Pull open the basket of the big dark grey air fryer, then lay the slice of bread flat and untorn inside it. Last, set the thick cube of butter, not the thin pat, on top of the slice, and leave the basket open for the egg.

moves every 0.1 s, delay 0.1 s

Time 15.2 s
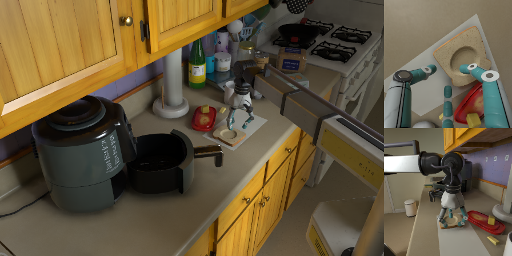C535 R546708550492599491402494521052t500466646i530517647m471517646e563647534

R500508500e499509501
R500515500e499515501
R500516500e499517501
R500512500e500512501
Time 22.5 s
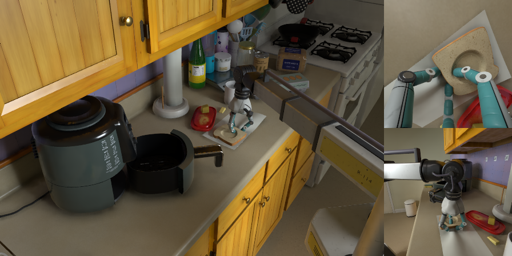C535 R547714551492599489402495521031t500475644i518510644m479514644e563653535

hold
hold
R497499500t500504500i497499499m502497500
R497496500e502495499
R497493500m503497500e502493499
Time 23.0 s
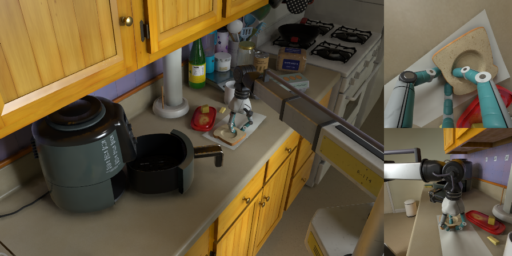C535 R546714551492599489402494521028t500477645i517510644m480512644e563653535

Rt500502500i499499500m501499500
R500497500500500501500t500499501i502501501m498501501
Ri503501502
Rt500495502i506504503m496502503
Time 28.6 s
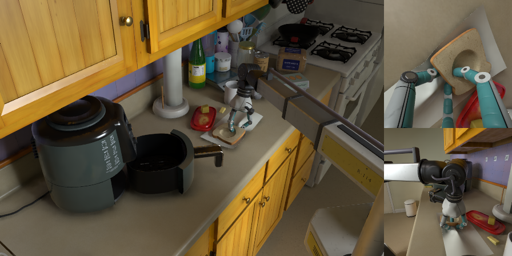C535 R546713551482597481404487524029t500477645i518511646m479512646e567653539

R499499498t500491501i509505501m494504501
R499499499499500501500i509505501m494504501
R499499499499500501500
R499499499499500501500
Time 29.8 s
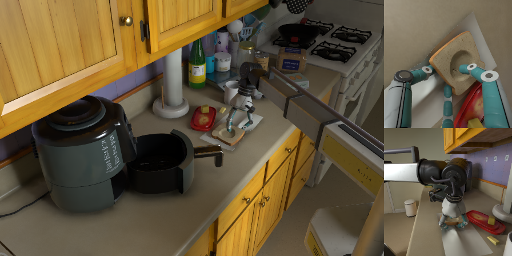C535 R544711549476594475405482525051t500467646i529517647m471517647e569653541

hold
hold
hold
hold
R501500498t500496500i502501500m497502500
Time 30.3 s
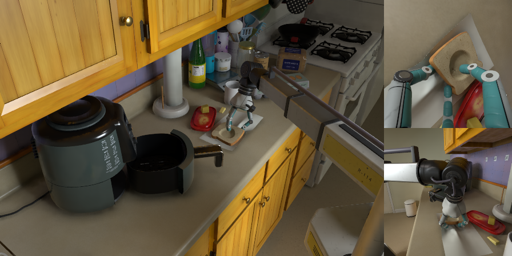C535 R544710549474593474405481526052t500466646i530517647m471517647e570653542

R501500497t500498500i501501500m498501500
R501500496t500495500i504502500m496502500
R501500496t500496500i504502500m496502500
hold
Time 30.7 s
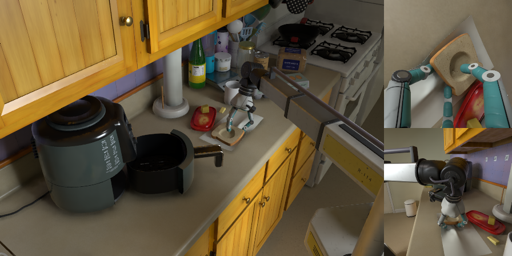C535 R544710548474593474405481526058t500462646i532519647m468518647e570653541

hold
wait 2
R499500501t500503500i497498500m504498500
R498500502t500507500i494496500m507496500
R498500502t500510500i491495500m509495500
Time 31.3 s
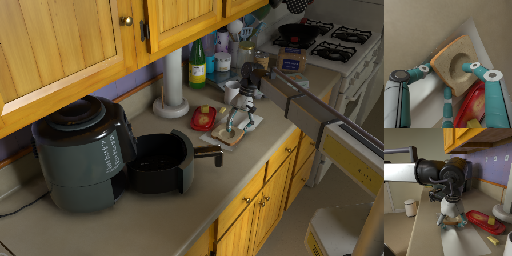C535 R544710548474593474405481526062t500461646i534520647m466519647e570653541

R498500502t500511500i490494500m510494500
Rt500510500i491495500m505497500
R499500501t500505500i495497500m505497500
Rt500501500i498499499m502499499
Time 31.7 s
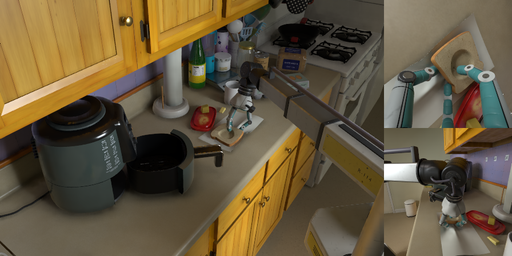C535 R544710549474593474405481526038t500473646i524513647m476514647e570653542

Rt500503499i495497498m507496498
Rt500506498i492496497m509495497
Rt500505498
Rt500504499
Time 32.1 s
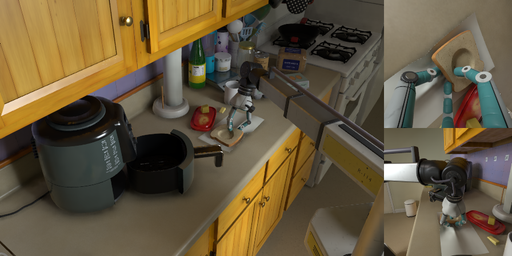C535 R544710549474593474405481526026t500478646i518510645m482510645e570653542

hold
hold
Rt500499501i501500501m499501501
Ri502501501m498501501
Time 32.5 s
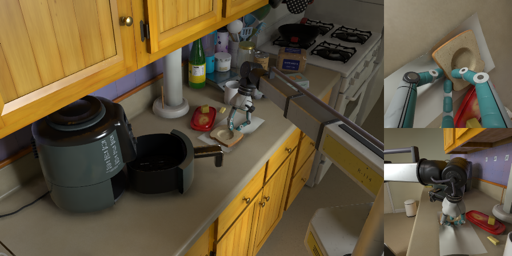C535 R544710549474593474405481526018t500481645i514508644m486508644e570653542

R500501499501500499500t500497501i503502501m497502501
R499503499502500497500t500493501i508504502m492505502
R497504498503500496500t500487501i513507502m487507502
R497504499504500495500t500487500i513507501m487508501
R498503499t500492500
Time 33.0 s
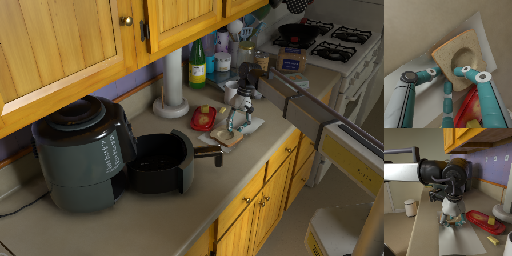C535 R543711548477594476405484525034t500473646i521512646m479512646e568653540

R499501499502500498500
Rm498501500
hold
hold
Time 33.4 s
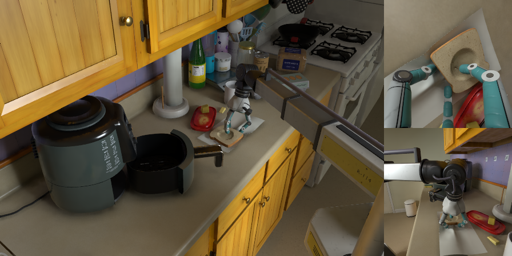C535 R543712548481596479404486525053t500466646i530517646m470517646e565653538

hold
R500502500502501498500
R500504501505501495500
R500505501507501494500
R500505501507500494500t500499501
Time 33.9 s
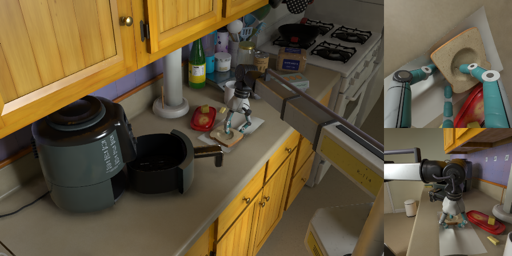C535 R543712548483597482404488525053t500466646i530517646m471518646e564653537

R500504502t500498501
Rt500498502i499500501
Rt500501502i496498501m500496502
Ri496498500
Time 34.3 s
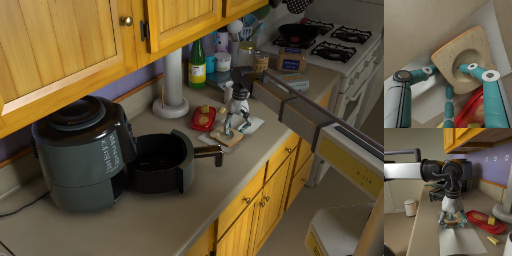C535 R543713548489599489403492525051t500468645i530517646m472521645e561653533

Rt500501502i496498500
Rt500501502
hold
Rt500498501i498498499m497495501
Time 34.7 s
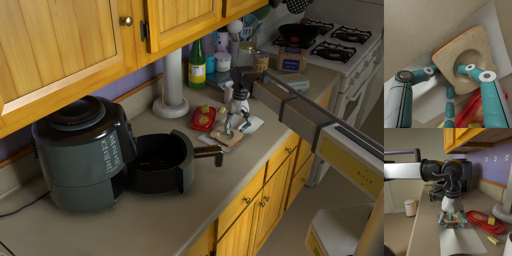C535 R544713548490599489403493525047t500471645i526515647m472523645e561653533

Rt500501500i493496497m502492500
Rt500504500i490494497m505491500
hold
hold
Rt500503501m501495501
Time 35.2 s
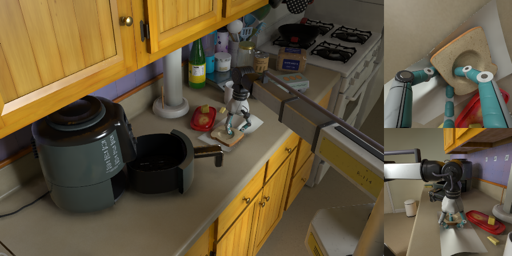C535 R544714548490599489403493525036t500473644i519511645m477518644e561653533

Rt500503501i496498499
hold
Rt500503500m501496500
hold
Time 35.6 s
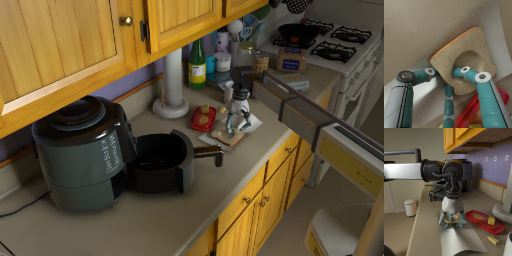C535 R544714548490599488403493525032t500474644i517510645m479515644e561653534

Rt500503501m500497501
Rt500501501i499499499m499498501
Rm498499501
R497501501500500501500t500500502i500500501m497499502
R497500501499500502500i501501501
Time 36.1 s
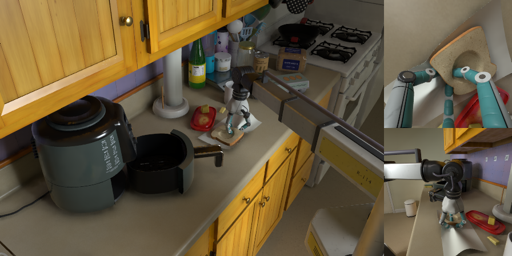C535 R544714549490599489403493525030t500476644i517510644m479515644e561653534

R497499501497500504500
R497499501495500506500i499500500
R497498501495500507500i498499500m498499501
R498498501496500506500
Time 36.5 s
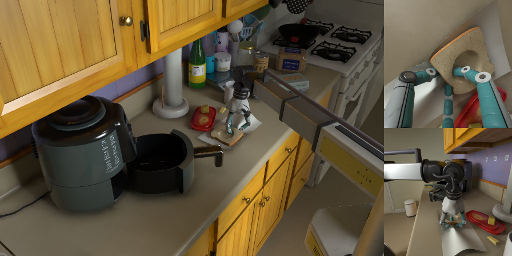C535 R544713549486598485404490525031t500476645i518511646m479513645e563653536

hold
R498499500m498500501
Ri501500500
hold
R499499500m498501501
R499497500
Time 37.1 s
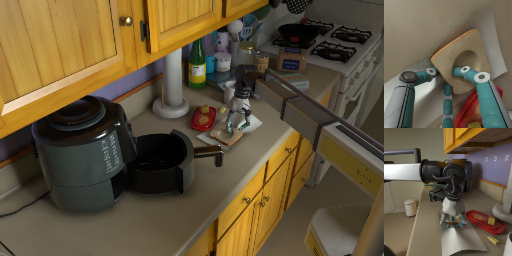C535 R543713549483597482404488525032t500475646i518510646m477513646e565653537

R499495500
R500495500
R500497500
hold
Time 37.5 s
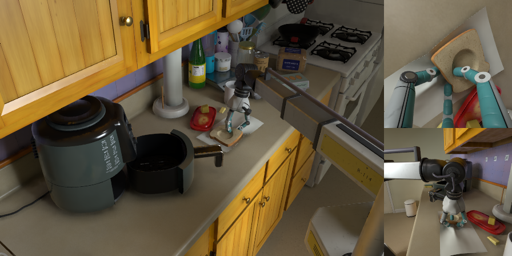C535 R543711549482597482404487525033t500476646i518510646m476514646e565652537

hold
R499499500495499495500
R498498501491499491500t500501500i499499500m501499500
R498498502493499492500t500503500i497498499m503498499
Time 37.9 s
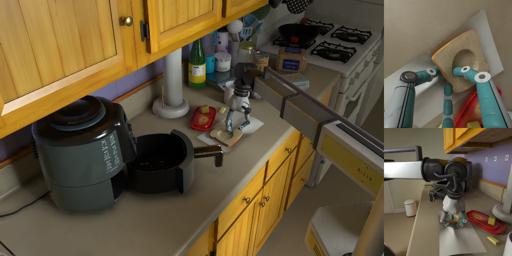C535 R543711548486597478404492525033t500476646i518510646m476514646e564652538

hold
R501499499i497499499m503499499
Rt500502499i497499499m502499499
hold
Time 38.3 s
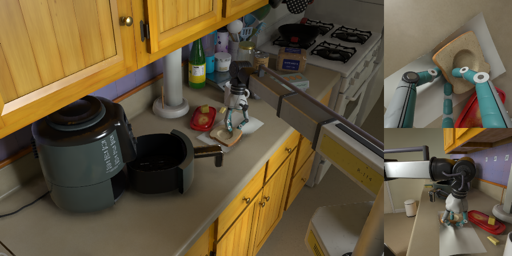C535 R543711549491596474403498525027t500478646i516509645m478512645e560651542

Ri498499500
Rt500501500
hold
Rm501499500
hold
Rt500501500
Ri499499500
Rm501500500
Rt500501500
Ri498499499m502499500
Rt500501500
Rt500501500
hold
R500500500499500501500t500502500
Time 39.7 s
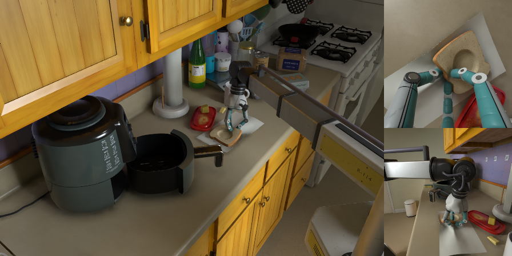C535 R543711549491596474403498525021t500481646i513507645m481511645e560651542

R500498500497500506500
R501494499496501513500i498499500m501499500
R501490498495502516500
R501488498494502517500m502499500
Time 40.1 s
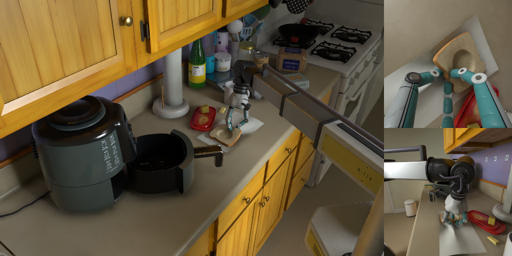C535 R542709548480593470404488526019t500482646i512507645m481510645e564652544

R498486497492501515500t500501500
R497484496490500513500t500502500i498499500
R495481495489500511500
R495481495489500510500i498499500m502499500
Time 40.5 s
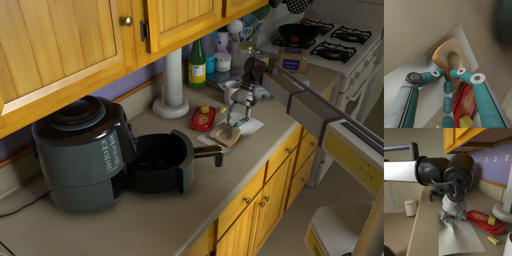C535 R541703547462583460409472529016t500484646i511506645m483510645e573652547

R497487496492500507500t500501500
Rt500499501i503501501m499501501
Rt500500501m501500501
Rm502499501
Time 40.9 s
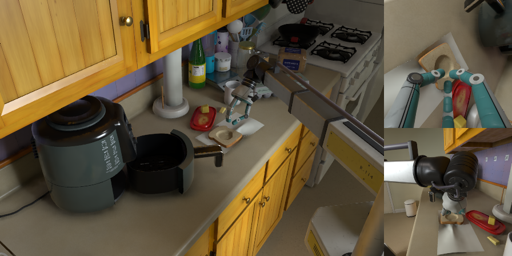C535 R540699545455576453411468532015t500484646i511506645m484509646e576652551

Rt500501500m503498501
Rt500502499i498499499m501499499
Rt500500499i501501501m501499500
Rt500499500i502501501
Rt500495501i506503501m497502501
Rt500492501i508505500m494504500
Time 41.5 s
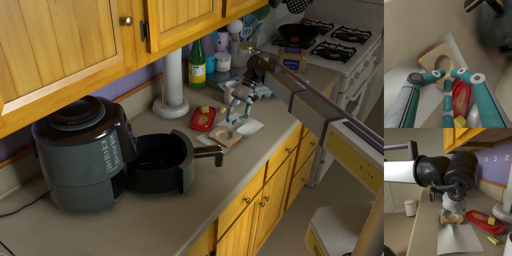C535 R540699545455576453411468532015t500485646i513507646m486508646e576652551

Rt500489500i509506500m491505500
Rt500489500i510506500m490506500
Rt500489500i510506500m490506500
Rt500491500i509505500m491505500
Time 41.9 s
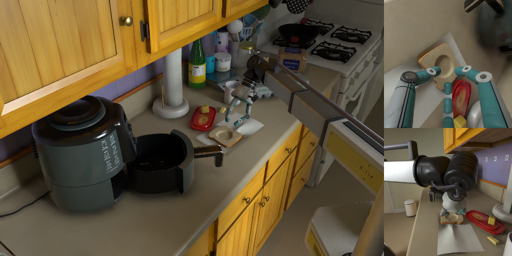C535 R540699545455576453411468532036t500473647i522513647m478513647e576652551

hold
hold
hold
hold
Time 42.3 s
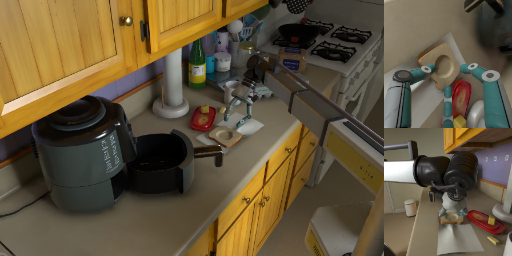C535 R540699545455576453411468532055t500465647i531518647m469518647e576652551

R503506501504500497500
R507514503508500492500
R508519504512500489500
R508519504513500488500
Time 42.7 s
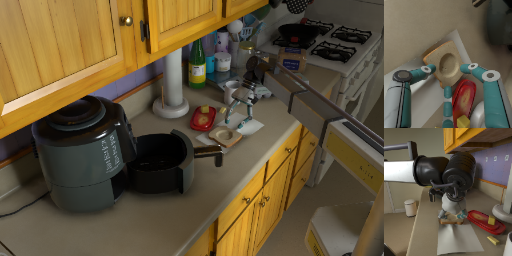C535 R542702546461582459409472530055t500465647i531518647m469518647e575652549

R506517503513501488500
R504515501513501488500
R500513499513500487500
R498511498513500487500
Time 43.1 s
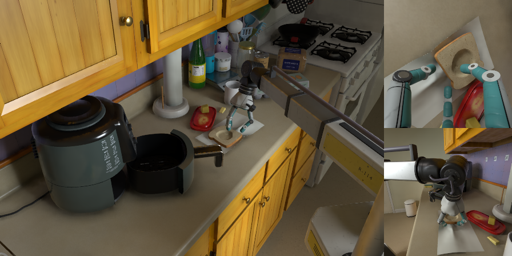C535 R544709548475594475405482527055t500465647i531518647m469518647e570652541

R497508498511500489500
R498505498509500492500
R499502498505500495500
R499501499
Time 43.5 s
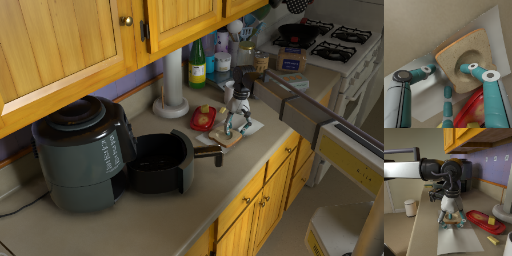C535 R543712547489599489403492525055t500465647i531518647m469518647e563652533

hold
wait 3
R500502500
R500504500
hold
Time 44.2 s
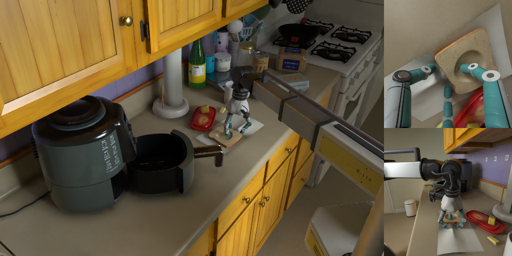C535 R543713547490599489403493525055t500465647i531518647m469518646e561652532

Rm500499501
Rt500498501m498499501
R499502500499500501500t500502501i495497499m503497501
Rt500504500i492495498m505495500
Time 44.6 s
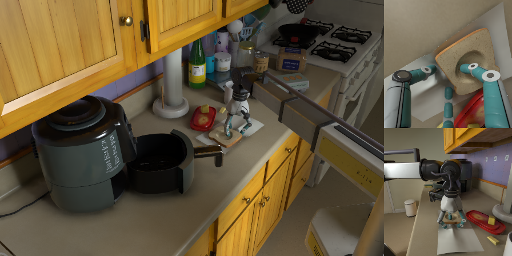C535 R544713547491599490403493525055t500466645i531518647m469520645e561653531

hold
Rt500504499i494496498m506494499
R497501501t500505500i495498499m505494500
Ri496498499
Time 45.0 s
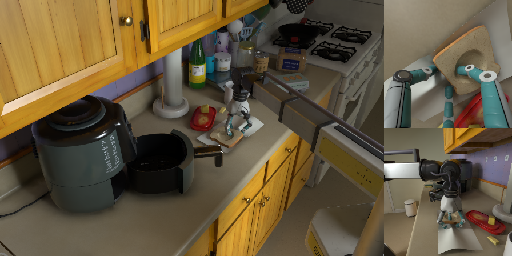C535 R544713547491599490403494525045t500468645i524514645m473518644e561653531

Rm503496500
Rt500504500i497498499m504497500
hold
Rt500504500m503497500
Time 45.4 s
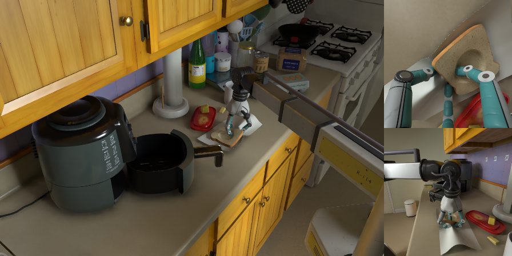C535 R544713547491599490403494525039t500471645i522512644m476515644e561653531

Rt500504500i497499500
Rm503498500
Rt500503500i497499500m503498500
Rt500503500i496498499m504498500
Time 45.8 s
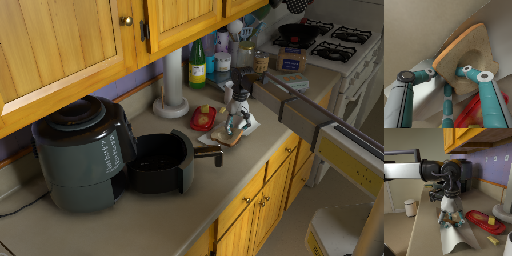C535 R544714547491599490403493525034t500474644i520511645m477513644e561653531

Rt500503500
Rt500503500
Rt500503500i497499499m504498499
Rt500503500i497499499
